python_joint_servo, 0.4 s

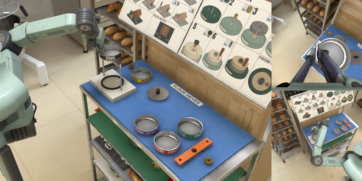R joints -64 111 59 113 93 103 -77, 718 72 229, 50 27 -82, 46 -89 -1, 5. Torso joints 572. Camera -110 -838 962, 59 50 -63, 65 -76 0
arm.servo_j([-1.115, 1.933, 1.037, 1.966, 1.628, 1.799, -1.346])
arm.gripper.move(0.005)
torso.move(0.572)

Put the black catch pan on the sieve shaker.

arm.servo_j([-1.124, 1.892, 1.099, 2.034, 1.674, 1.763, -1.387])
arm.gripper.move(0.000)
